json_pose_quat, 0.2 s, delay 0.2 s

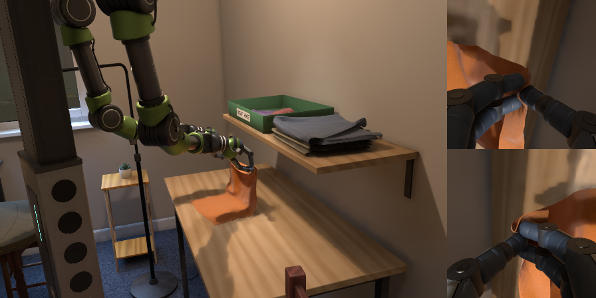R 606 -40 195, 60 -23 -76, -76 11 -63, 0, tips 0 -3 145, 12 7 147, -12 2 146. L 649 181 194, 60 -23 -77, 74 -20 64, 0, tips 0 7 143, 12 -6 145, -12 -6 145. Base. Camera -324 -1125 670, 57 78 -27, 79 -61 -6
{"right": {"position": [0.606, -0.040, 0.195], "rotation": [0.168, -0.596, 0.726, -0.299], "gripper": 0.000, "thumb": [0.000, -0.003, 0.145], "index": [0.012, 0.007, 0.147], "middle": [-0.012, 0.002, 0.146]}, "left": {"position": [0.649, 0.181, 0.194], "rotation": [0.290, 0.754, 0.561, 0.182], "gripper": 0.000, "thumb": [0.000, 0.007, 0.143], "index": [0.012, -0.006, 0.145], "middle": [-0.012, -0.006, 0.145]}, "base": [0.000, 0.000, 0.000]}

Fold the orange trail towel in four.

{"right": {"position": [0.618, -0.042, 0.182], "rotation": [0.169, -0.596, 0.726, -0.298], "thumb": [0.000, 0.010, 0.139], "index": [0.012, -0.005, 0.142], "middle": [-0.012, -0.007, 0.142]}, "left": {"position": [0.661, 0.179, 0.183], "thumb": [0.000, 0.000, 0.140], "index": [0.012, -0.001, 0.143], "middle": [-0.012, -0.001, 0.143]}}
